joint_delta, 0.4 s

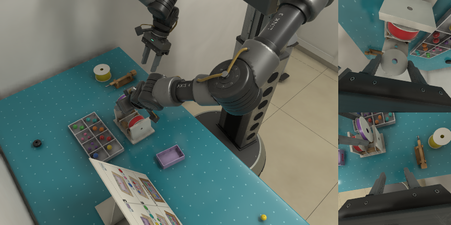R joints 77 4 -128 122 -74 -55 25, 379 -108 933, 42 6 -91, 15 -99 0, 50. L joints 62 19 -102 76 -26 2 56, 528 -5 897, 8 -66 -74, 99 13 0, 71. Torso joints 915. Base. Camera 752 677 1692, -32 -55 -77, -86 51 0

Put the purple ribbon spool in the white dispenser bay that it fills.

R500499500500499500501500 L459464493408527533459490
